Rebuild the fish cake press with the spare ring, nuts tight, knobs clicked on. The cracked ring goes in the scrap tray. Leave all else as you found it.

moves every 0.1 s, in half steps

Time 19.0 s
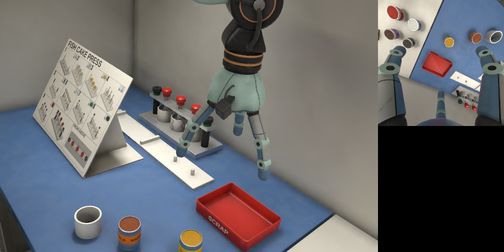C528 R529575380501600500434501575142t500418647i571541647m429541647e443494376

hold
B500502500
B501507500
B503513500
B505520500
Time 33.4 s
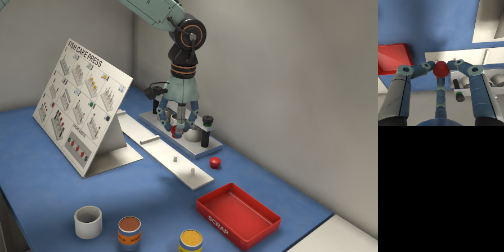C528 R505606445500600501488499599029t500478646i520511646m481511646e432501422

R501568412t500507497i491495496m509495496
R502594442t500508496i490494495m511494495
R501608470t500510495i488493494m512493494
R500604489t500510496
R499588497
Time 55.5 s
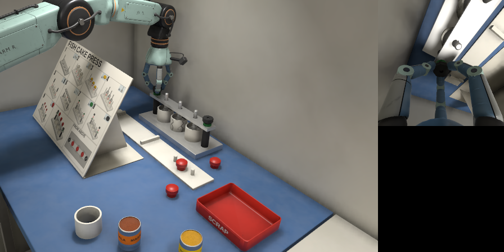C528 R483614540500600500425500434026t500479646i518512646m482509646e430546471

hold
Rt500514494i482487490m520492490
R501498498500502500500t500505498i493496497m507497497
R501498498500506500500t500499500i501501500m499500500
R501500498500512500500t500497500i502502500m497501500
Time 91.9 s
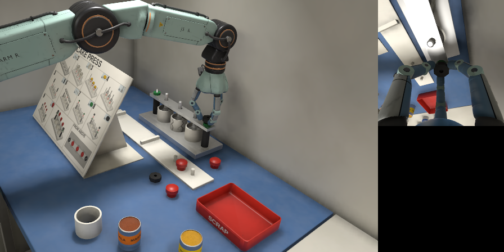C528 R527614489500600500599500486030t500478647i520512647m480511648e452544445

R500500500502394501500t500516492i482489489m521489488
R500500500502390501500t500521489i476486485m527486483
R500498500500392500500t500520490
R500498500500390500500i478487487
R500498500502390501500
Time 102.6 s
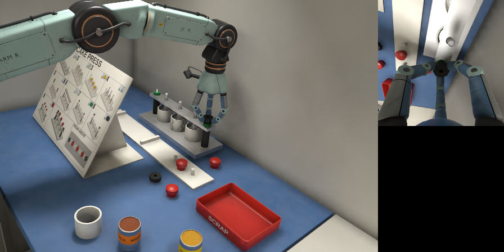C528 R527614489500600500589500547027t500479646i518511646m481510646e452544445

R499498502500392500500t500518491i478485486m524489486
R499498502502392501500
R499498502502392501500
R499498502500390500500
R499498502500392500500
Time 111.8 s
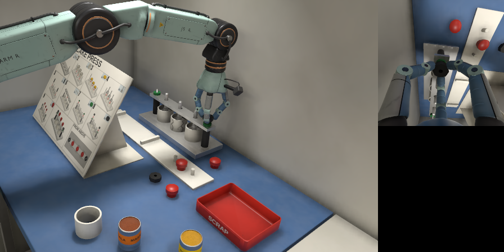C528 R527613489500600500405500468027t500478645i519510645m482511645e452545445

R502492501m513491494
R502490501
R500490500t500513495i484490492m514490493
Rt500514494i482488490m517489491
Rt500512495i486491493m513491493
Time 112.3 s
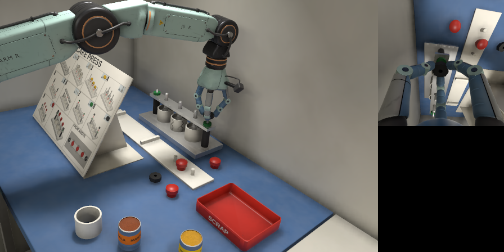C528 R527611489500600500405500468027t500478646i518510645m481510645e452544445

hold
R500500500i487491493
R500496500t500511496i488492494m512492494
R497478497500504500500t500509496i490493495m510493495
R492464488500510500500t500508497i492494496m508494496
R478474465498526499500i493494496m507495496
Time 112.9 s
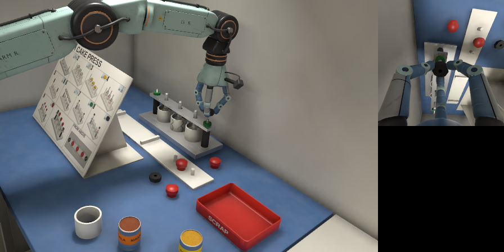C528 R527607488500600500404500472027t500477646i519510645m481510645e451541444

R463492444498544499500t500507497i494495497m507496497
R452514426500556500500t500508496i493494496m508495496
R444534415500566500500t500509496i491493496m509494496
R441544411499570502500t500510496i490493495m510493495
R441546411497570501500
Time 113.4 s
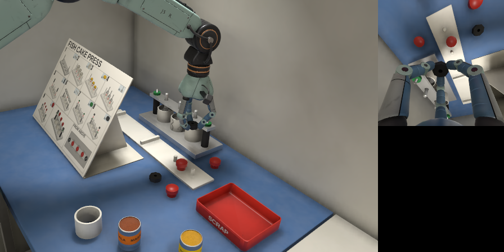C528 R514612468500600501403500526028t500478645i519510645m481510645e441515434

R441546411497568501500
R441548411497568501500m509493495
R443546412497568501500
R441548411499570502500
R444548415499568502500
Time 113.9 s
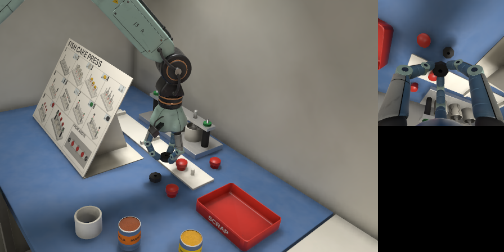C528 R499624446500600500434500576028t500478646i519510645m481510645e436505424

R444550415497566501500
R453550429498554499500
R467548450498540499500
R483538474499522502500
R495528491499508502500
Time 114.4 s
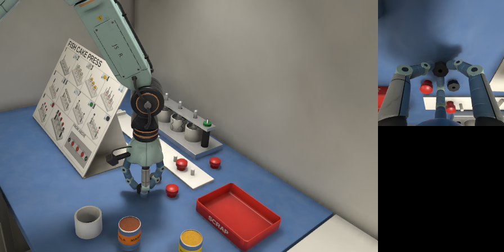C528 R487638427500600500479500598028t500478646i519510645m481510645e437505419

R498516499i491493496m508494496
hold
hold
R500500500
Rt500508497i492494496m507494497
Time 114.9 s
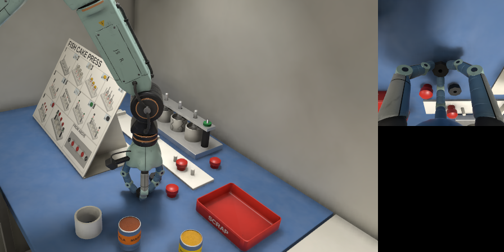C528 R487641427500600500481500598028t500478646i519510646m481510645e438506419

R500502500t500503499i497498499m503498499
R500502500t500499500i501500500m499500500
R500502500t500497500i503501500m498501500
Rt500495500i504502500m496502500
R500496500t500485500i514509500m487508500
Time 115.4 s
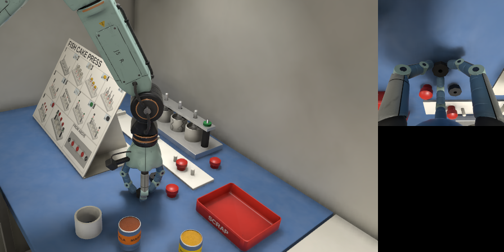C528 R487641427500600500481500598035t500473646i522511646m478511645e439506419

R500488500t500481501i517511501m483511501
R500466500t500485501m486509501
R502440501i508505500
R506414507500504500500t500498500
R514400519500508500500i501501500
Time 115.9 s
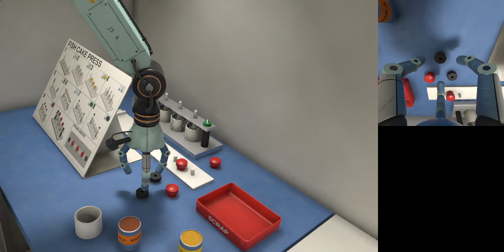C528 R487628427500600500482500598071t500456647i538521647m463521647e431499417

R533410541500516500500
R552428564500526500500
R566456583499532502500
R568480593499534502500
R562492603500538500500
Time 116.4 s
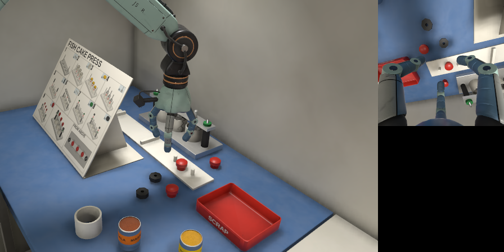C528 R501611446500600499507501600071t500456647i538522647m462521647e432501423

R547494608501538498500
R531494614501538498500
R517494617501536498500
R505496619503536499500
R497496618503538499500
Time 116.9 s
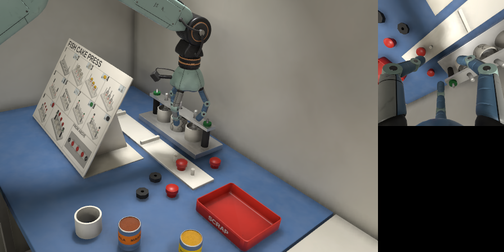C528 R509609480500600500545500589071t500456647i538522647m462521647e438514438

R494496616500538500500
R493496618500538500500
R494502616501536498500
R495510612501534498500
R496522583503526499500
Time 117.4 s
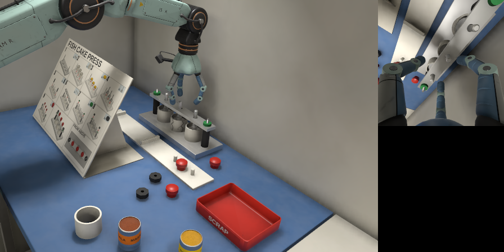C528 R507610512500600499572501569071t500456647i538522647m462521647e441534455

R496534546502514501500
R499526519502506501500
hold
hold
hold
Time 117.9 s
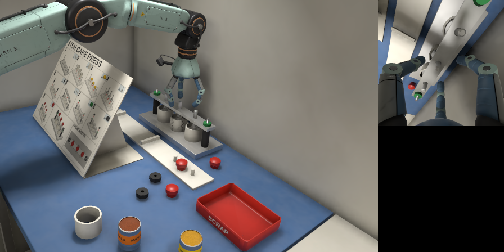C528 R506614516500600500576500566071t500456647i538522647m462521647e442543459

hold
R502514501t500502500i498499500m502499500
R502526501t500506499i493496499m507497499
R502530501t500502500i497499500m503499500
R502526501t500507499i492495499m508496499
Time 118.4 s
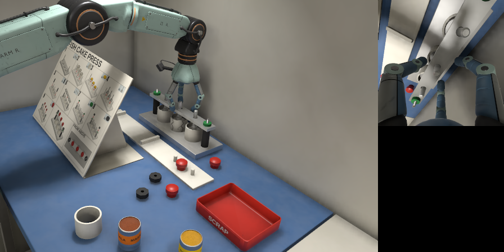C528 R507619516500600500575500566063t500460646i534520646m466520646e442544459

R500516500t500499500i501501500m498501500
hold
Rm496502501
hold
Rt500506501i497498501m503498501
Rt500503502i497498501m503498501
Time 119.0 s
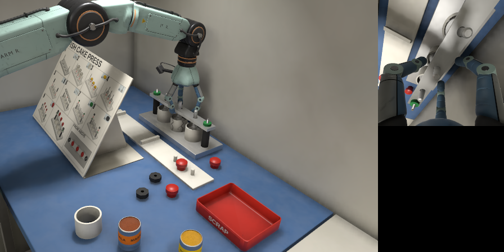C528 R507620516500600500575500566064t500460646i535520646m465520647e442545459

Rt500503502i497498501m503498501
Rt500504502i497498501m503498501
Rt500505501i497498501m503498501
Rt500506500m503498501
Rt500508499i497498501m504498500
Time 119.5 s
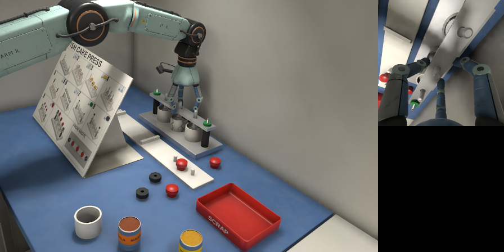C528 R507620516500600500575500566052t500467649i530517648m470517649e442545459

Rt500508499i496498501m504498500
Ri497498501m504497500
Ri497497501
Ri497496500
Rm502497500
hold
R500500500i499497500m501498500
R500492500
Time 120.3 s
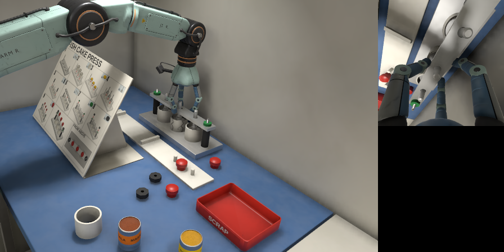C528 R507620516500600500575500566049t500469649i528517650m472517649e442545459

R501484498
R502480501
R503480503
R503482503
R502482501
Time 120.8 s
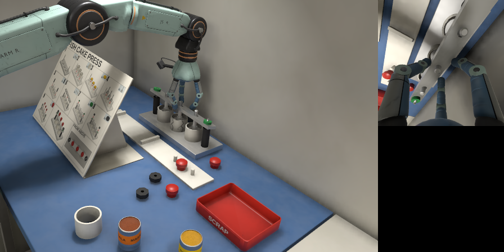C528 R507616516500600500575500566048t500469649i528517650m472517649e442544459

R500486500
R498488499
R496486498
hold
R500496500
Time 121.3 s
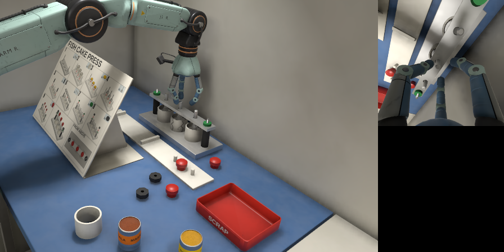C528 R507612516500600500575500566042t500475648i527514650m473515649e442542459

hold
hold
R500502500t500495499i500501497m501500498
R500506500t500483499i510507497m490506498
R500508500t500482499i511508497m489507498
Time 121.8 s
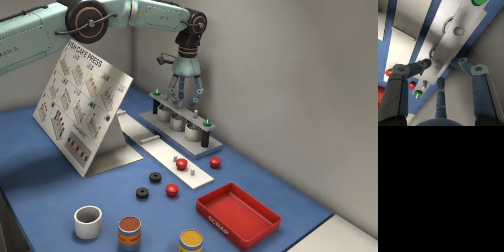C528 R507613516500600500575500566054t500465647i530517648m470517648e442543459

R500508500
hold
R500502500
hold
Ri501500500
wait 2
R498512499t500503499i497498499m504498499
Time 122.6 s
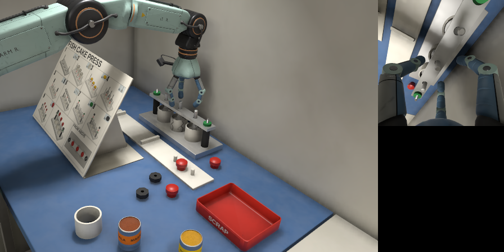C528 R507614516500600500575500566072t500456647i538522646m462522647e442543459

R498526499t500510498i488493498m512493497
R500530500t500504499i495497499m505497499
R500526500t500511498i487493497m513492497
R501516498t500496501i505503501m495503501
hold
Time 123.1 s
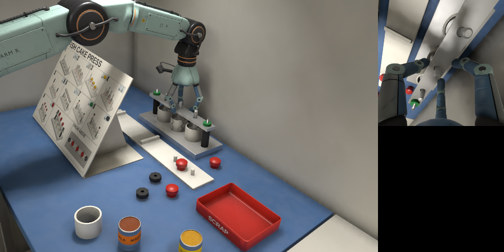C528 R507620516500600500575500566050t500465645i528516644m472516645e442544459

R500502500i509505502m490505502
Ri504502501m495502501
Rt500509501i493496501m507495501
Rt500509502i495497502m505497502
Rt500509502i495497502m506497502
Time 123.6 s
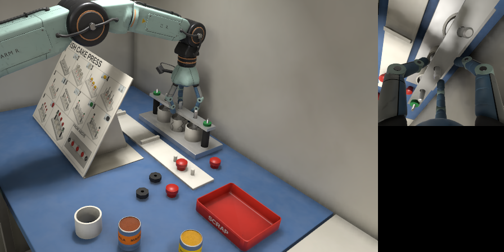C528 R507620516500600500575500566055t500465647i531518647m469518647e442545459

Rt500511500i494496501m507496501
Rt500511500i492495500m508495500
R500500500t500512499i491495499m509495499
Rt500514498i492494499m509493498
Rt500517496i493492498
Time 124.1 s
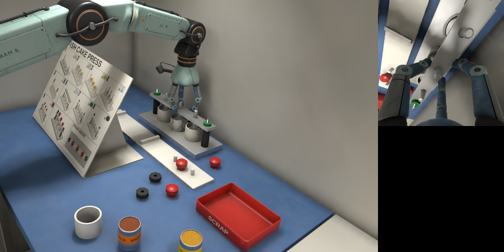C528 R507620515500600500575500566045t500470650i526518649m475517649e442544459

Rt500520494i495492499m505493499
Rt500523491i496492499m503493499
Ri497492499
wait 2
R500494500
R498484499
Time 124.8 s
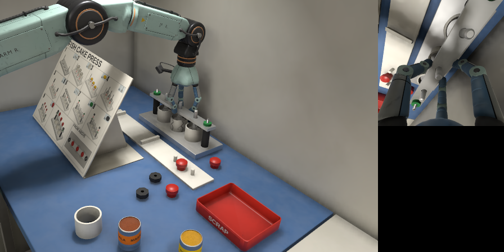C528 R506620515499600500575500566045t500473649i526519650m475519650e442543459

R502480501
R505478504
R503482503
R501482503
R502480501
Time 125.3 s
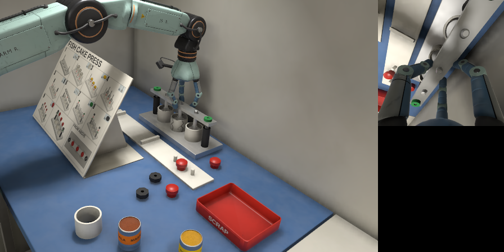C528 R506616515500600500575500566045t500473649i526520650m475520650e442543459

R502482501
R500474500
R498468499
R498476499
hold
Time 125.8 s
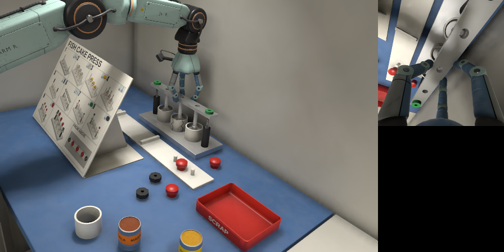C528 R506610515500600500575500566045t500474649i526520650m475521650e441540458

R500496500
hold
hold
R490488498
R479482498
R456488497
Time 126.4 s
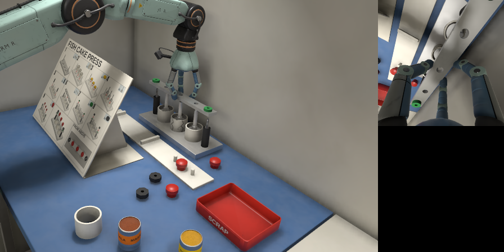C528 R504608515500600500575500566045t500474649i526520650m475521650e440536457

R434500497
R419508497
R413516497
R413524497
R417532496
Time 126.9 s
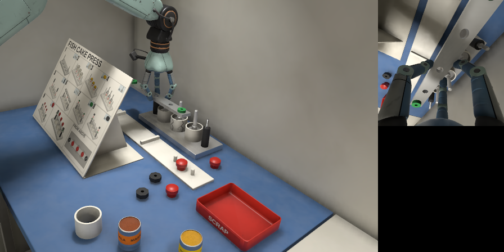C528 R483612515500600500575500566045t500474649i526521650m475521650e428518455

R428546497500500500500
R441560497
R460572497
R478574500
R492562499
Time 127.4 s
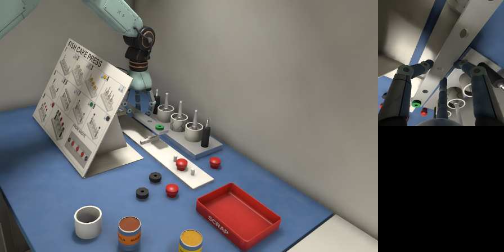C528 R469629514500600500575500566045t500474649i526521650m475521650e424518458

R498542499500502500500
R499528497
R500518500
R500508500
hold
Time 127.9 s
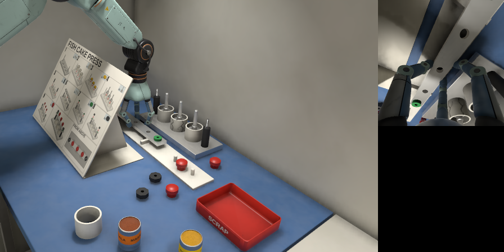C528 R469637514500600500576500565045t500474649i526521650m475521650e426521460

hold
Rt500507498i496494499m503494499
Rt500502500i499497500m501497500
R500500500t500499500i501500500m499501500
Rt500498500i503502500m497502500
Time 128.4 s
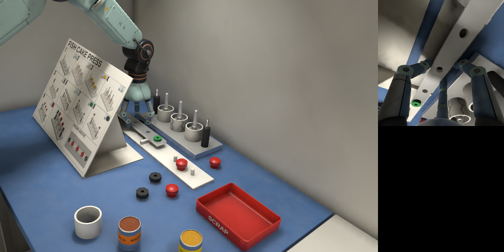C528 R469637514500600500576500565047t500472649i526521650m475522650e426521460

Rt500496499i505503499m495503499
Rt500485497i513504497m487503497
R500494500t500478497i519505496m481505497
R502484501500498500500t500483498i513502498m487502498
R504464502500496500500t500492499i506500499m493500499
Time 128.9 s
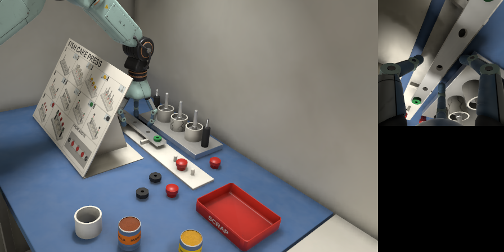C528 R469634514500600500575500566082t500451647i543526647m458526647e425520460

R514448503500488500500t500499500
R545446512500464500500
R578456521500438500500
R600470524499420502500
R609484519500414500500
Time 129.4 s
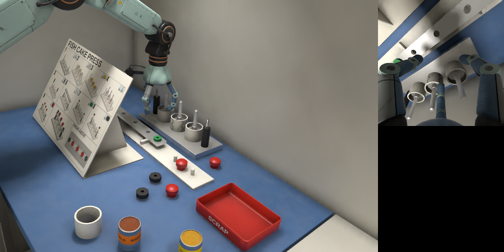C528 R487622518500600500534500594082t500451647i542525647m458525647e430525459

R606490500500414500500
R594494480500420500500
R566508477503444499500
R535520484503470499500
R514516493501486498500
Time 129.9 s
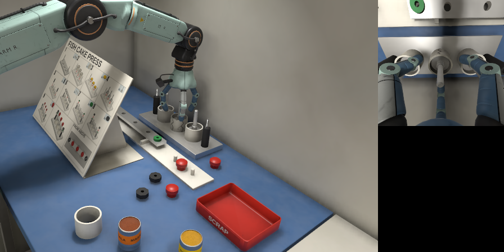C528 R505623514500600500481500598082t500451647i542525647m458524647e441541458

hold
hold
hold
hold
R500518500t500512500i490494500m510494500
R500536500
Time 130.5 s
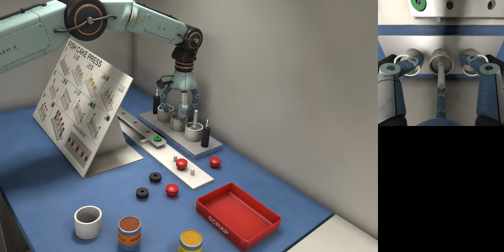C528 R505624514501600500481500598081t500452647i542525647m458524647e442542458

R500534500t500512500i490494500m510494500
R502520501t500504500i496498500m504498500
Rt500505499i493496498m507496498
Rt500511497i486492496m513492496
Rt500517495i480488493m520488493
